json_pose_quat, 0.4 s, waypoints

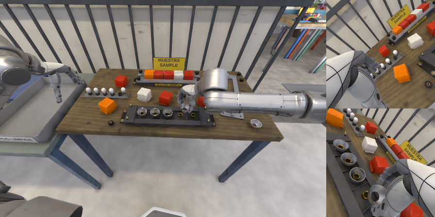R 600 -5 949, -1 -1 -100, 79 61 -1, 45, tips 13 18 134, 26 79 135, 7 79 135, -11 47 60. L 487 468 1067, 0 0 -100, -100 0 0, 104, tips 9 10 133, 25 -112 135, 7 -113 135, -11 -113 131. Base. Head 11 46. Camera 134 17 1410, 68 13 -72, 18 -98 0
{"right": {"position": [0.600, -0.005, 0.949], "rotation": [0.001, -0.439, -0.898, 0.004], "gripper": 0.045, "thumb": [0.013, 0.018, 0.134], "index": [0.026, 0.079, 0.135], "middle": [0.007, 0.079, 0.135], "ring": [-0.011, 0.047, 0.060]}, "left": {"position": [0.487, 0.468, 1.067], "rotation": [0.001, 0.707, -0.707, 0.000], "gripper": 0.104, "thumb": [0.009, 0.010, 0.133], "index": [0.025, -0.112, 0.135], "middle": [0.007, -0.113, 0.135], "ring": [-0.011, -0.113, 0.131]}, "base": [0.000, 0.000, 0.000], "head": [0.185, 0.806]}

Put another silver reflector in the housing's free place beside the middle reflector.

{"right": {"position": [0.602, 0.013, 0.921], "rotation": [0.000, -0.439, -0.898, 0.002], "gripper": 0.031, "thumb": [0.014, 0.030, 0.132], "index": [0.025, 0.073, 0.134], "middle": [0.007, 0.073, 0.134]}, "left": {"position": [0.487, 0.468, 1.068]}}
